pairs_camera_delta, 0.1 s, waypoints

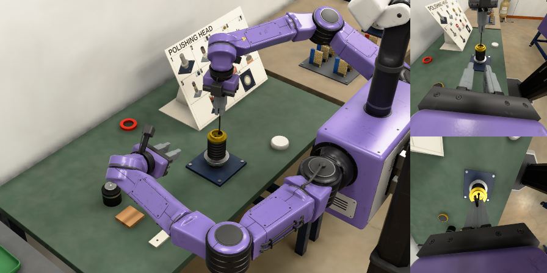R 44 -79 1678, -1 77 63, 94 23 -26, 3. L -92 40 1511, 47 -20 86, 81 49 -33, 25. Base. Camera 1215, 1 -78 -63

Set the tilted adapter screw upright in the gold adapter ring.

R: position x=+0 y=-1 z=-1 rotation rx=+0.6 ry=-47.4 rz=-38.7 grip=-3 | L: position x=+0 y=+0 z=+0 rotation rx=-0.4 ry=+0.1 rz=-0.4 | base forward=+0 left=+0 turn_left=+0.0
